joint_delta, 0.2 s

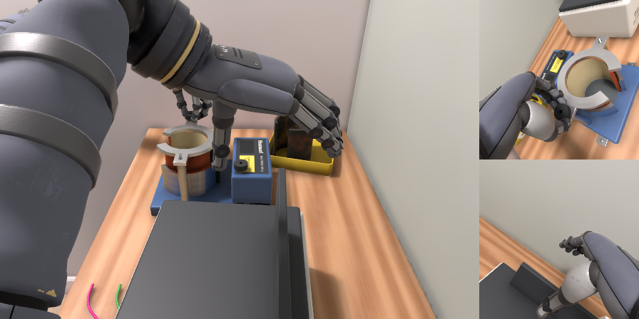R joints 92 25 -62 106 -127 95 -112, 567 -32 316, 22 14 -97, 97 5 23, 96, tips 15 -12 123, 21 106 124, 4 106 125, -13 107 122, -28 104 102. L joints 94 92 -87 110 108 -63 -25, 444 396 159, 0 0 -100, -75 66 0, 20, tips 15 -29 124, 24 -65 125, 6 -63 125, -10 -43 56, -22 -42 51. Torso joints 612. Base. Camera 515 -369 517, 5 84 -54, 100 -5 0

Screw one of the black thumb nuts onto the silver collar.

R500500500499500499499500 L485432511386638378194485t502476491i498512497m500510496r500500500l500500500 B500500500
